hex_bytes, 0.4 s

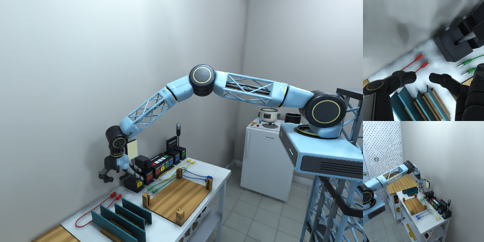R -331 582 892, -16 95 26, 93 6 37, 27, tips 0 -28 158, 30 124 158, 0 23 160, -30 124 158. Camera 710, 0 28 96, 100 -1 0

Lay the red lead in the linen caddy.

79A7A09BE7637398C6CFE8008008008008047F28008008008008047F2
